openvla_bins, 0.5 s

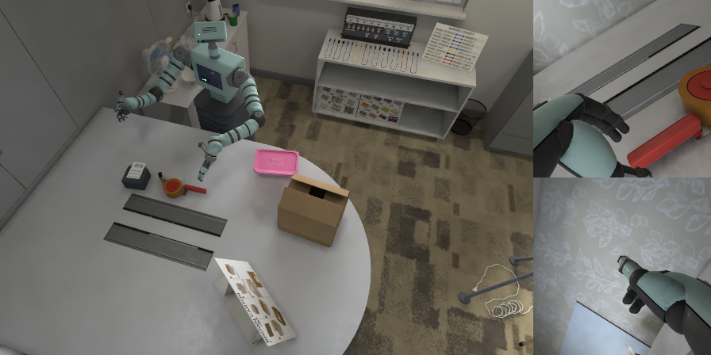R -710 -338 1831, 81 7 -58, -45 71 -54, 0, tips 54 80 67, 20 67 88, 4 71 94. L -355 -14 1941, -28 48 83, 25 -80 55, 42, tips 13 -12 105, 18 -67 105, 3 -67 105. Base. Camera 2758, -2 -57 -82

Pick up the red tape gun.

128 128 128 128 128 128 0 128 128 128 128 128 128 128 128 128 128 154 137 128 127 129 135 128 128 128 128 128 128 128 128 128 128 128 128
